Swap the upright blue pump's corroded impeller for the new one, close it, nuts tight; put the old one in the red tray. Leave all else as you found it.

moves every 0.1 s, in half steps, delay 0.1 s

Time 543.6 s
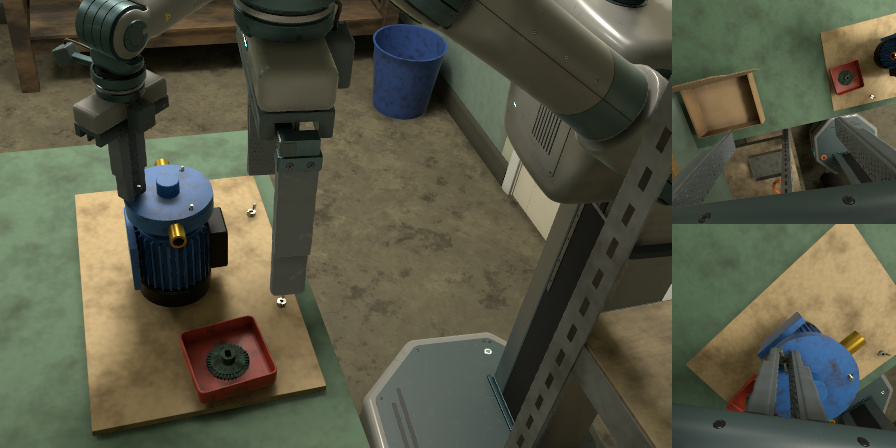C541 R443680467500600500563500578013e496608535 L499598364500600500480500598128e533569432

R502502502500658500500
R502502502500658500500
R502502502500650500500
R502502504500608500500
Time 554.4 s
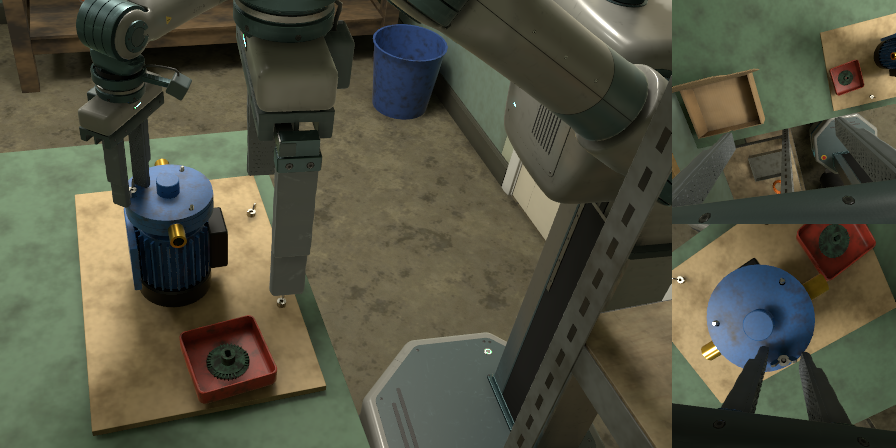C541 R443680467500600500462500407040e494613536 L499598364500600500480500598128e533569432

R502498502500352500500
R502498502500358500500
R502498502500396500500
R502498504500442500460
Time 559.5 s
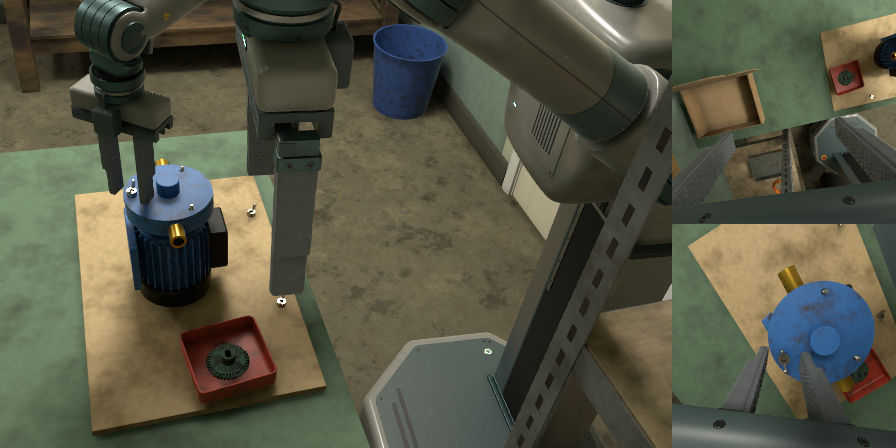C541 R443681467500600500594500465040e497604533 L499598364500600500480500598128e533569432

R502498504500352502500
R502498504500352500500
R502498504500352500500
R502498504500352500500
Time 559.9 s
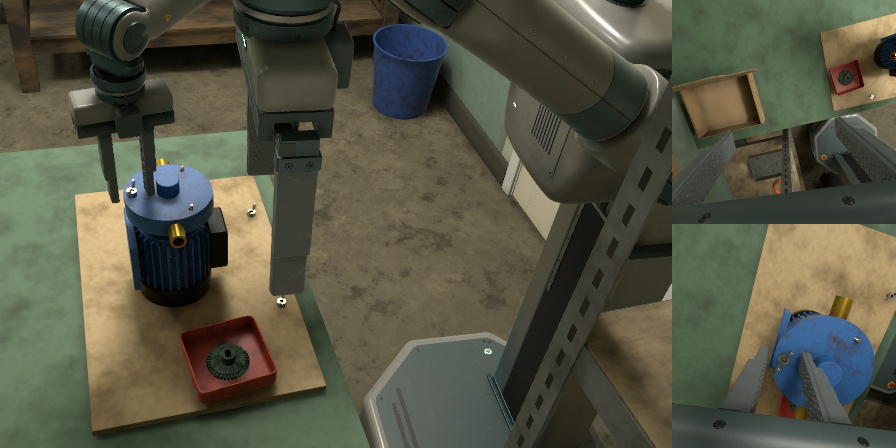C541 R443681467500600500585500552040e496607534 L499598364500600500480500598128e533569432

R502498504500352500500
R502498502500352500500
R502498502500352500500
R504498502500350500500
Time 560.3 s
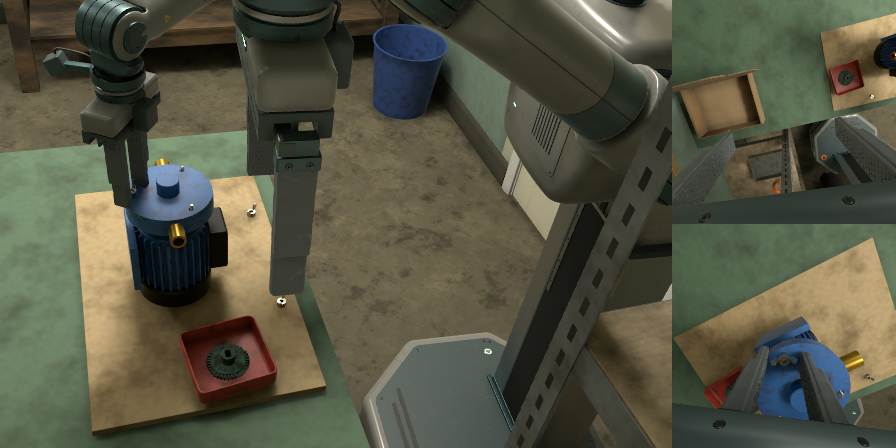C541 R443681467500600500519500598040e495609535 L499598364500600500480500598128e533569432

R502498504500350500500
R502498502498350500500
R502498502500352500500
R504498502500352500500
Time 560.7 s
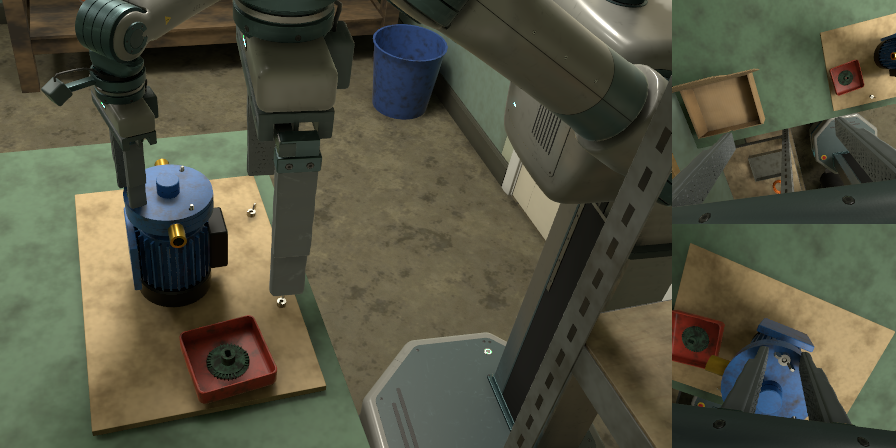C541 R443681467500600500440500580040e495611535 L499598364500600500480500598128e533569432

R504498502500352500500
R504498504500352500500
R502498504500352500500
R502498504500350500500
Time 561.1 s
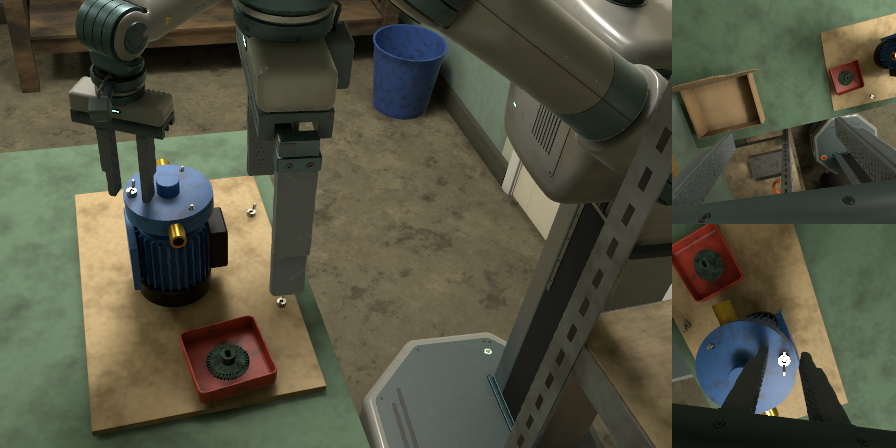C541 R443681467500600500400500509040e495612536 L499598364500600500480500598128e533569432

R502498502500350500500
R502498502500350500500
R502498502500352500500
R502498504500352500500
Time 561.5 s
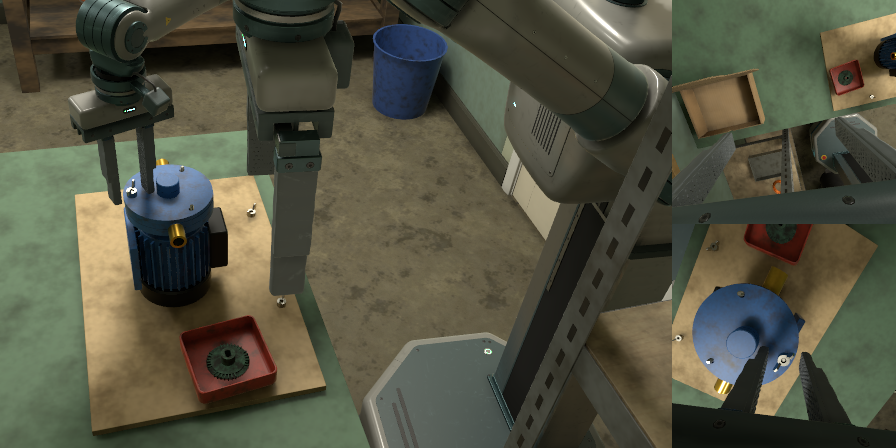C541 R443681467500600500427500432040e494614536 L499598364500600500480500598128e533569432

R504498504500352500500
R504500504500352500500
R502498502500352500500
R502498502500358500500
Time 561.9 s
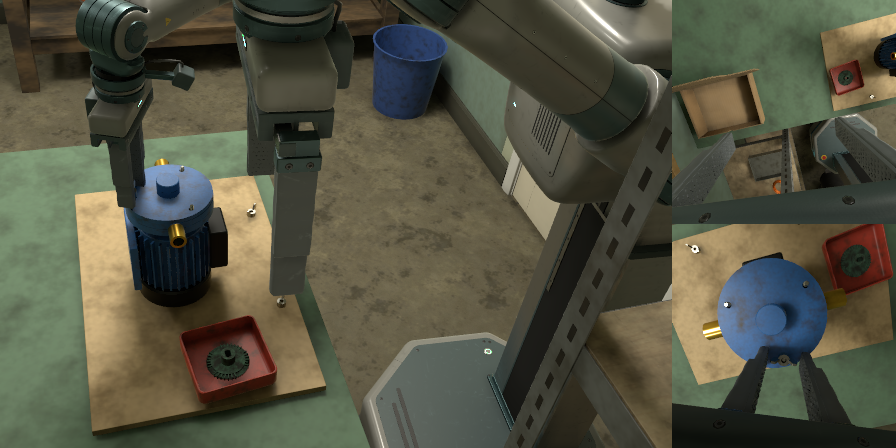C541 R443681467500600500501500400040e494615536 L499598364500600500480500598128e533569432

R502498502500398500500
R504498504500442500460
hold
hold
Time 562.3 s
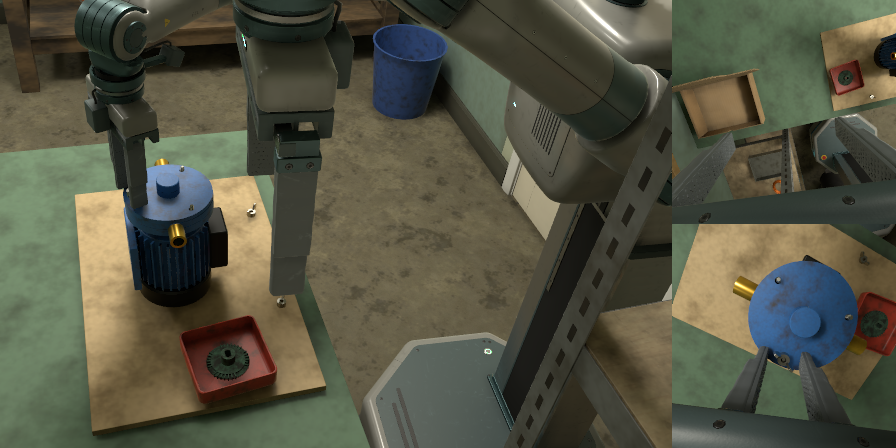C541 R443681467500600500560500420040e494616536 L499598364500600500480500598128e533569432

hold
hold
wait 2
R502498502500546500500
R502498502500594500500e505494489
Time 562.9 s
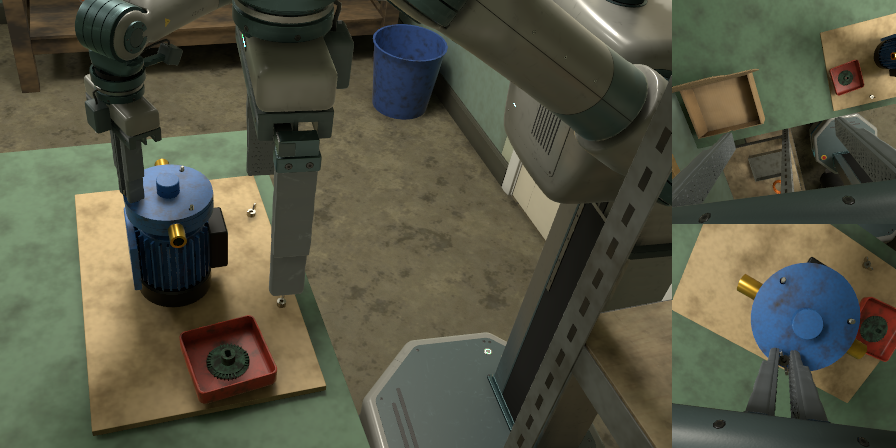C541 R443681467500600500563500422013e494616536 L499598364500600500480500598128e533569432

R502498502500632500500
R502498502500644500500
R502498502500646500500
R502498502500648500500
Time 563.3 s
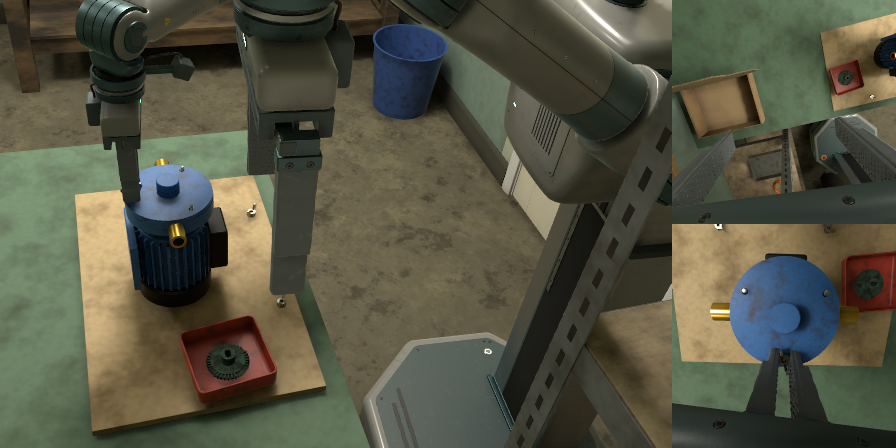C541 R443681467500600500518500402013e494614536 L499598364500600500480500598128e533569432

R502498502500648500500
R502498502500650500500
R502498502500650500500
R502498502500650500500
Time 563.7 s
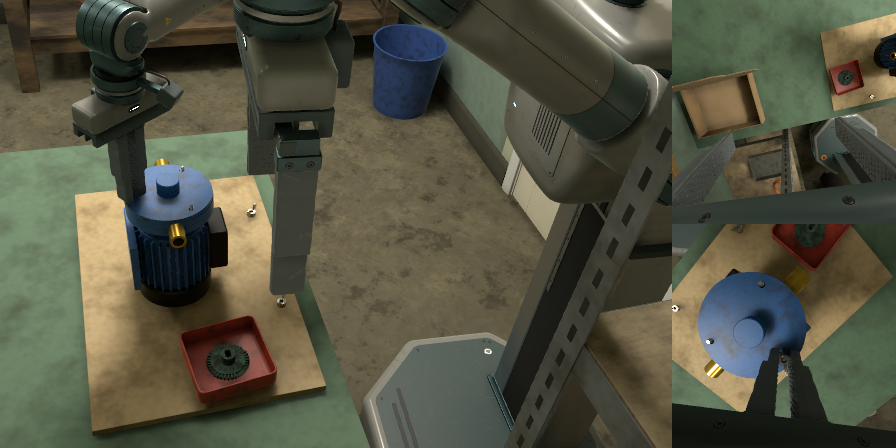C541 R443681467500600500440500420013e494614536 L499598364500600500480500598128e533569432

R502498502500648500500
R502498502500648500500
R502498502500648500500
R502498502500650500500
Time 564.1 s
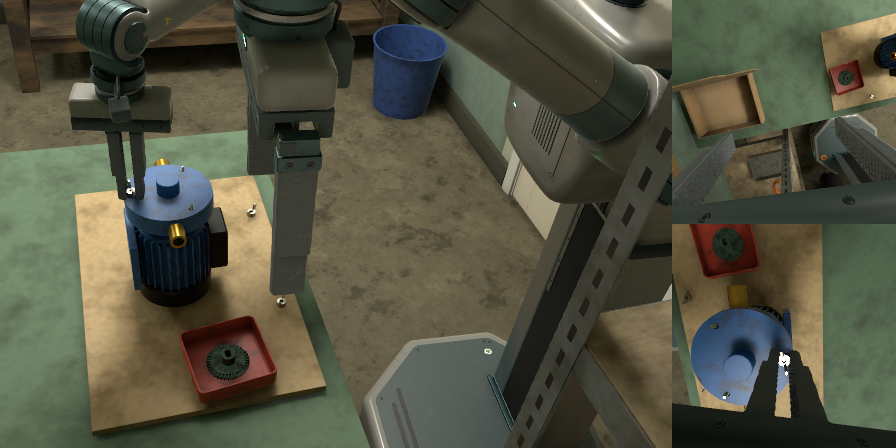C541 R443681467500600500400500502013e495613536 L499598364500600500480500598128e533569432

R504498502500650500500
R504498502500650500500
R504498502500648500500e505494489
R504498502500648500500
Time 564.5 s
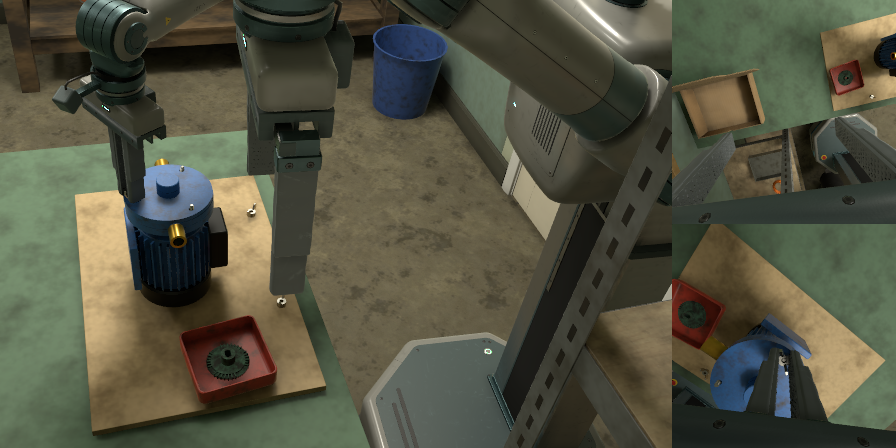C541 R443681467500600500435500576013e495611535 L499598364500600500480500598128e533569432

R502498502500648500500
R502498502498650500500
R502498502498650500500
R502498502500650500500
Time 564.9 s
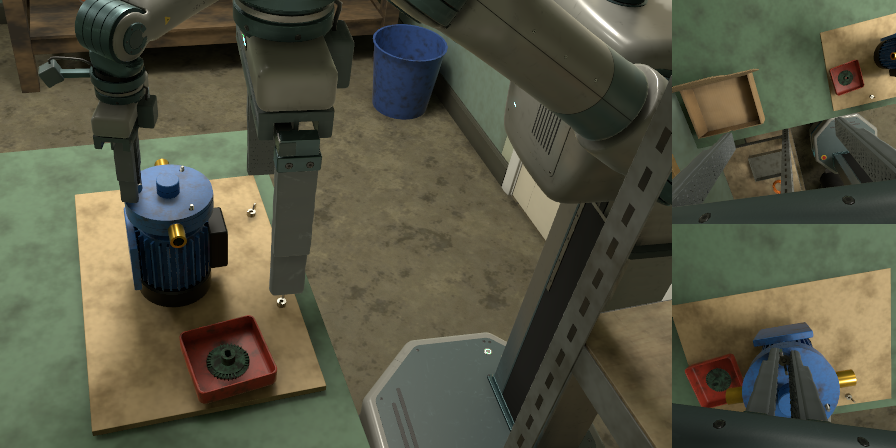C541 R443681467500600500512500599013e495610535 L499598364500600500480500598128e533569432

R502498502500648500500
R502498502500648500500e507492487
R502498502500648500500
R502498502500650502500
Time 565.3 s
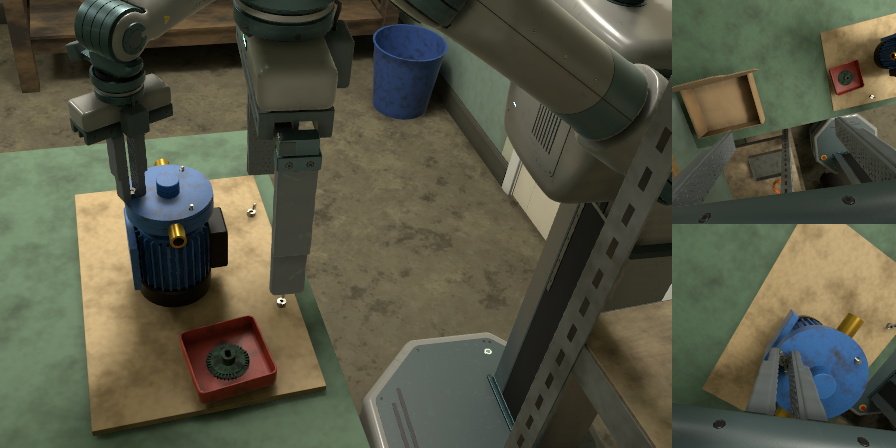C541 R443681467500600500582500558013e496608534 L499598365500600500480500598128e533569432

R502498502500650502500
R502498502500642502500
R502498502500602500500
R502498502500556500527
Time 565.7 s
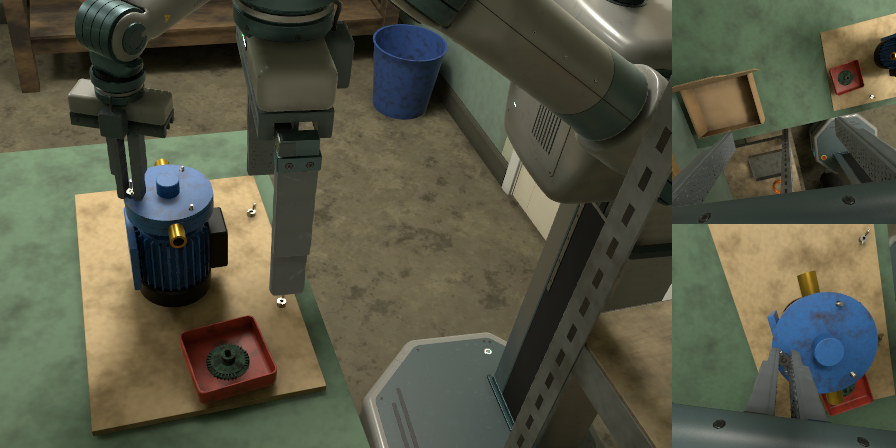C541 R443681467500600500598500478013e496605534 L499598364500600500480500598128e533569432

R502498502500522500500
hold
hold
R504498504
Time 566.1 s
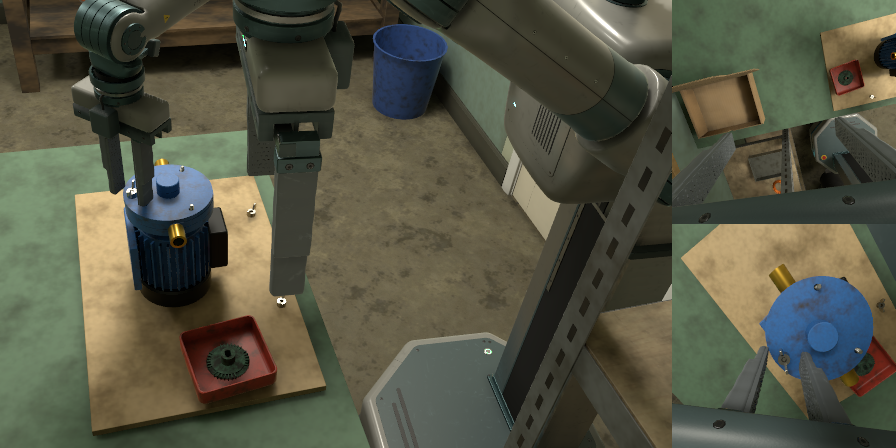C541 R443681467500600500589500455040e497605533 L499598364500600500480500598128e533569432

hold
hold
hold
R502498502500456500500
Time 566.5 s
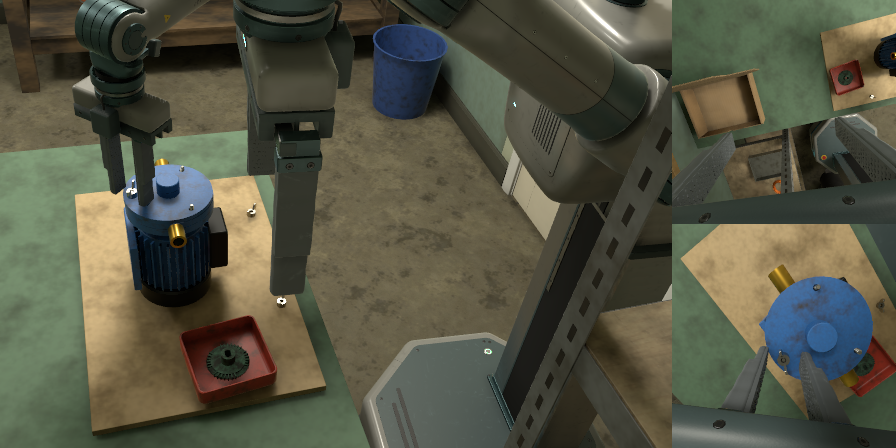C541 R443681467500600500589500455040e497605533 L499598364500600500480500598128e533569432

R502498502500414500500
R502498504500378500500
R502498504500366500500
R502498504498362500500
